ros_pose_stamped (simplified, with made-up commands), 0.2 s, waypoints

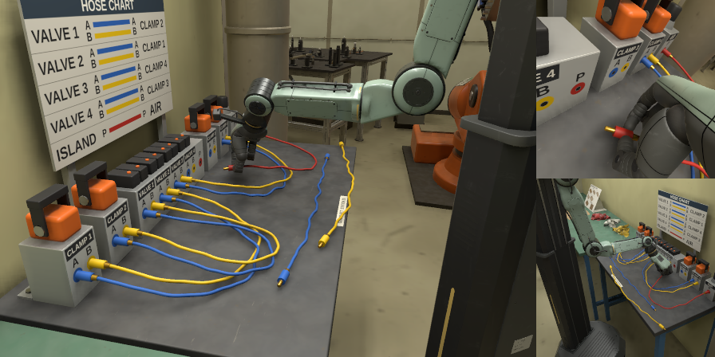R 462 360 26, 0 18 -98, 98 -21 -4, 0, tips 22 42 128, 25 69 129, 8 53 76, -13 51 67. Base. Camera -587 653 462, 86 -32 -39, -35 -94 0
pose: {position: {x: 0.4618, y: 0.3601, z: 0.0262}, orientation: {x: -0.777, y: -0.623, z: -0.055, w: 0.069}}
gripper: {position: 0.0002}
thumb: {thumb_x: 0.0224, thumb_y: 0.0420, thumb_z: 0.1275}
index: {index_x: 0.0245, index_y: 0.0692, index_z: 0.1291}
middle: {middle_x: 0.0085, middle_y: 0.0535, middle_z: 0.0758}
ring: {ring_x: -0.0135, ring_y: 0.0510, ring_z: 0.0672}
base: {forward: 0.0000, left: 0.0000, turn_left: 0.000}

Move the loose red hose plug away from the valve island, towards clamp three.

pose: {position: {x: 0.4845, y: 0.3367, z: 0.0188}, orientation: {x: -0.734, y: -0.674, z: -0.061, w: 0.063}}
gripper: {position: 0.0001}
thumb: {thumb_x: 0.0239, thumb_y: 0.0555, thumb_z: 0.1211}
index: {index_x: 0.0270, index_y: 0.0562, index_z: 0.1226}
middle: {middle_x: 0.0085, middle_y: 0.0542, middle_z: 0.0748}
ring: {ring_x: -0.0135, ring_y: 0.0519, ring_z: 0.0664}
